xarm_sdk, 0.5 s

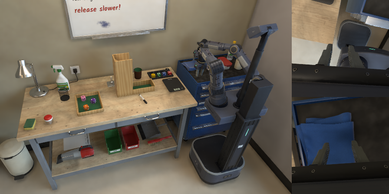R 655 78 300, 33 0 -94, 0 -100 0, 50. L 252 270 391, 0 0 -100, 15 -99 0, 36. Base. Camera -1152 1192 1435, 74 -23 -63, -28 -96 3
right.set_servo_cartesian([654.6, 78.1, 299.8, 180.0, -19.3, 0.1])
right.set_gripper_position(389)
left.set_servo_cartesian([251.7, 269.6, 391.1, 179.9, -0.2, 8.5])
left.set_gripper_position(275)
base.move(0.0, 0.0, 0.0)

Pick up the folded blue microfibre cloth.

right.set_servo_cartesian([659.6, 55.8, 298.3, 180.2, -17.2, 0.1])
left.set_servo_cartesian([251.4, 270.3, 391.1, 179.9, -0.2, 8.5])
base.move(0.1, -0.1, 0.0)
